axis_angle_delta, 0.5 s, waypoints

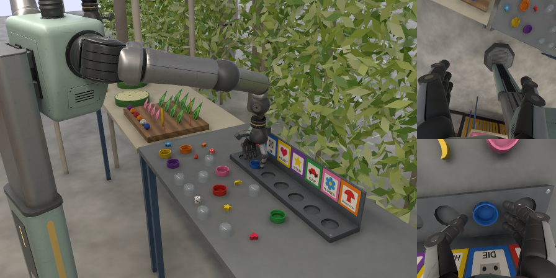R 647 -275 50, 0 4 -100, 29 96 3, 66, tips 0 -45 145, 23 38 146, 0 39 147, -23 37 146. L 300 262 460, -1 -1 -100, 1 -100 1, 126, tips 0 76 145, 23 -74 147, 0 -74 147, -23 -74 147. Base. Camera -397 -1148 780, 61 67 -43, 73 -68 -2

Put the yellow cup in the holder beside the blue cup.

right position: -8.7 17.3 2.4; rotation: 0.64 -0.09 -0.76 0.7; gripper: 6.5; thumb: 0.0 0.2 0.0; index: 0.0 0.2 0.0; middle: 0.0 0.1 0.0; ring: 0.0 0.4 0.0
left position: -0.1 0.0 0.0
base: 0.0 0.0 0.0
